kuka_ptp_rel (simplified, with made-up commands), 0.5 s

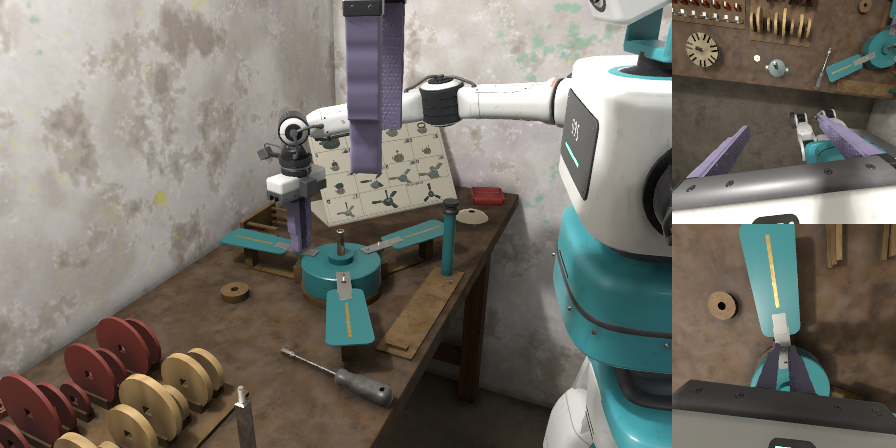R joints 84 28 -94 45 -89 82 -132, 620 -302 91, 0 0 -100, -51 -86 0, 16. L joints -18 140 53 92 -40 106 -139, 362 251 493, 0 0 -100, 0 -100 0, 128. Torso joints 378. Base. Camera 289 736 626, 21 -89 -41, -97 -22 -3

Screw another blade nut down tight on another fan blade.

R: PTP_REL {A1 -0.01, A2 0.08, A3 0.05, A4 0.08, A5 0.02, A6 -0.08, A7 5.90}
R: GRIP(0.0)
